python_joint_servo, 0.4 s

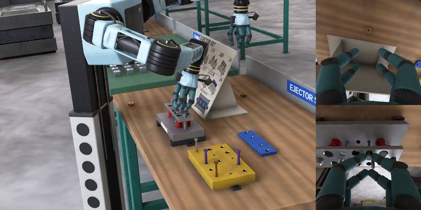R joints 74 27 -97 113 -92 94 -34, 292 -75 937, -30 -17 -94, 51 -86 0, 8, tips 19 -11 131, 19 13 131, -19 6 129, -19 -7 128. L joints 99 70 -96 98 -82 94 -22, 459 359 1071, -7 -5 -100, 65 -76 0, 36, tips 19 26 131, 19 -26 131, -19 -26 131, -19 26 131. Torso joints 776. Base. Camera 702 -1615 1521, -29 90 -34, 96 28 -8
right.servo_j([1.290, 0.479, -1.685, 1.971, -1.605, 1.641, -0.585])
right.gripper.move(0.008)
right.move_thumb(0.019, -0.011, 0.131)
right.move_index(0.019, 0.013, 0.131)
right.move_middle(-0.019, 0.006, 0.129)
right.move_ring(-0.019, -0.007, 0.128)
left.servo_j([1.731, 1.225, -1.682, 1.707, -1.436, 1.634, -0.380])
left.gripper.move(0.036)
left.move_thumb(0.019, 0.026, 0.131)
left.move_index(0.019, -0.026, 0.131)
left.move_middle(-0.019, -0.026, 0.131)
left.move_ring(-0.019, 0.026, 0.131)
torso.move(0.776)
base.move(0.000, 0.000, 0.000)

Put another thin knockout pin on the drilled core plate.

right.gripper.move(0.015)
right.move_thumb(0.019, -0.014, 0.131)
right.move_index(0.019, 0.016, 0.131)
right.move_middle(-0.019, 0.011, 0.129)
right.move_ring(-0.019, -0.010, 0.128)
left.gripper.move(0.035)
left.move_thumb(0.019, 0.026, 0.132)
left.move_middle(-0.019, -0.026, 0.132)
